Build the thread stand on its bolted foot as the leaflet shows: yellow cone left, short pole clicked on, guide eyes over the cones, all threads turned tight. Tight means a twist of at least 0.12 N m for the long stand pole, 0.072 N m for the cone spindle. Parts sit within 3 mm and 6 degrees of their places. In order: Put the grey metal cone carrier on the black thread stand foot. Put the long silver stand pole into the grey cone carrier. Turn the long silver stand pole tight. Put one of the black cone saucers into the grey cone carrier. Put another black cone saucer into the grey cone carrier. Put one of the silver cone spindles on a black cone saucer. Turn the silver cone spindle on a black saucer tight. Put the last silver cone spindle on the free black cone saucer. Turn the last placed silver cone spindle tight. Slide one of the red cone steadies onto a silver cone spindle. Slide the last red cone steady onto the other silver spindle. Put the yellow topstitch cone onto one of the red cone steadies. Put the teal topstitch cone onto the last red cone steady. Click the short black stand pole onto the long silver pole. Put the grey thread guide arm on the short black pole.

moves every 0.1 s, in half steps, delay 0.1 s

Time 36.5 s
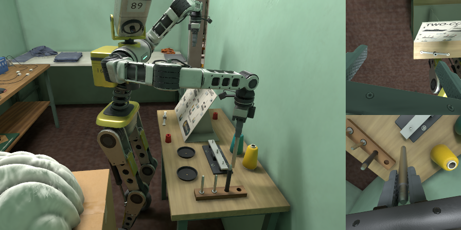C526 R566618450500600500538500592016e498554427 L536566638500600500485500401110e510510570

R480484576502462501500
R476488575500464500500
R472494569500466500500
R471502562500468500500e507494509
R478506545502476501500e507494509
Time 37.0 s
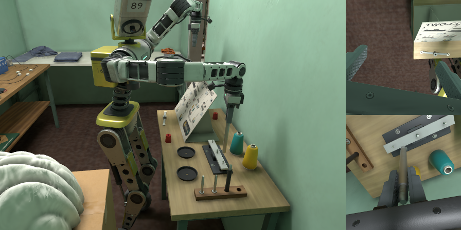C526 R560614470500600500504500600016e500552430 L535566638500600500485500401110e510510570

R488506528502484501500
hold
R498500504500498500500
hold
hold
R500504511
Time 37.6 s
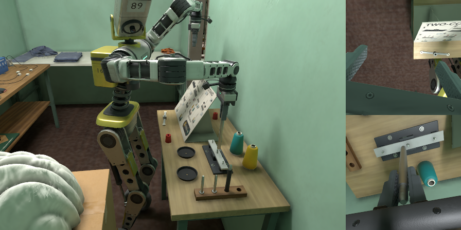C526 R557615477500600500490500600016e501551431 L535566638500600500485500401110e510510570

R499508522
R498512521
R499516513
R500520504
R500522500
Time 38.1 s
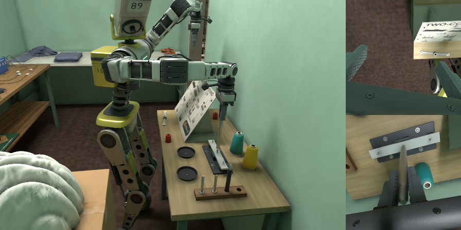C526 R556618481500600500490500600016e503552433 L535566638500600500485500401110e510510570

R500522500
R500522500
R500514500
hold
hold
